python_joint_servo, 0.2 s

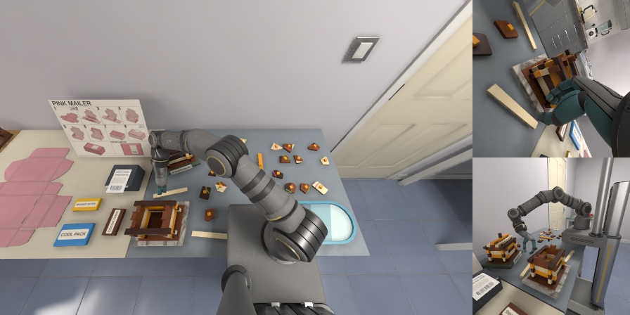R joints -46 60 16 59 -156 -75 35, 262 468 107, 0 30 -95, -99 -10 -3, 27, tips 13 20 105, 18 59 106, 3 59 105. Torso joints 586. Base. Head 0 58. Camera 8 160 744, 53 0 -85, 0 -100 0
arm.servo_j([-0.804, 1.051, 0.280, 1.037, -2.725, -1.313, 0.611])
arm.gripper.move(0.027)
arm.move_thumb(0.013, 0.020, 0.105)
arm.move_index(0.018, 0.059, 0.106)
arm.move_middle(0.003, 0.059, 0.105)
torso.move(0.586)
base.move(0.000, 0.000, 0.000)
head.move(0.000, 1.014)

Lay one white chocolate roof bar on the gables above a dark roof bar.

arm.servo_j([-0.869, 1.163, 0.189, 0.923, -2.702, -1.366, 0.490])
arm.move_middle(0.003, 0.060, 0.105)
